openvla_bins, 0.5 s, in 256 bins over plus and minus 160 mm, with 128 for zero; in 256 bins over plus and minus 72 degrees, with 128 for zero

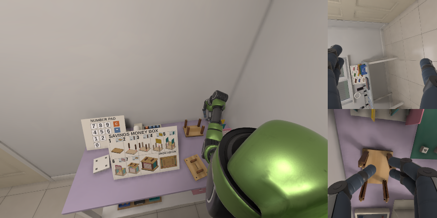R 334 66 963, 2 80 60, 31 57 -76, 21, tips 0 -19 146, 12 19 147, -12 19 146. L -637 504 383, -85 15 51, 42 78 46, 126, tips 0 75 145, 12 -74 147, -12 -74 147. Base. Head -35 40. Camera 834, 0 -77 -64

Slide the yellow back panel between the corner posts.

207 130 160 132 141 133 44 128 128 128 128 128 128 128 128 128 128 128 128 128 128 128 255 128 128 128 128 128 128 128 128 128 128 128 128 128 128
